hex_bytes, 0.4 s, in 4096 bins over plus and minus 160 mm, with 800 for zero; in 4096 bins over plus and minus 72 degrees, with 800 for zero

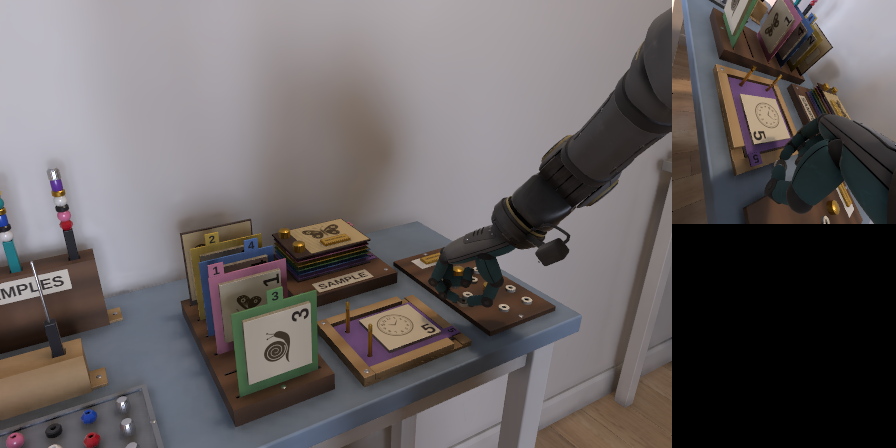R 153 359 555, 0 100 0, -89 0 45, 3, tips 14 27 90, 15 49 91, 5 37 55. Base. Camera 399, -1 40 92, 100 2 0

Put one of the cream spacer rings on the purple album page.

B55AB27718047F879EFFF800800800800800800800800800800800800
